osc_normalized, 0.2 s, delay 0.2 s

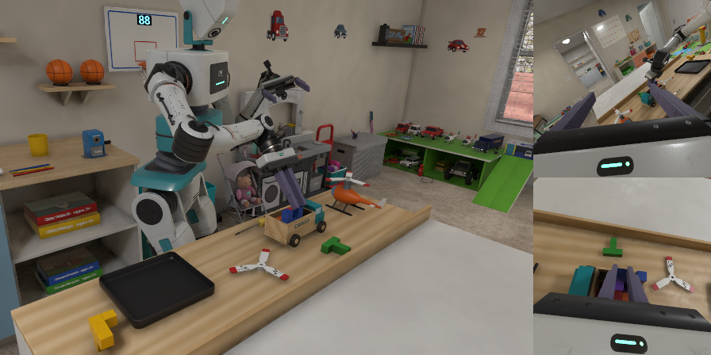R 476 -288 120, 54 -35 -77, -54 -84 0, 22. L 379 172 373, 48 -87 -11, -84 -42 -33, 128. Base. Camera 547 -1340 574, -15 93 -34, 98 18 6

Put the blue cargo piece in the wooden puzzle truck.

[0.004, 0.002, -0.031, 0.000, 0.000, 0.000, 1.00, 0.000, 0.000, 0.000, 0.000, 0.000, 0.000, -1.00, 0.000, 0.000, 0.000]
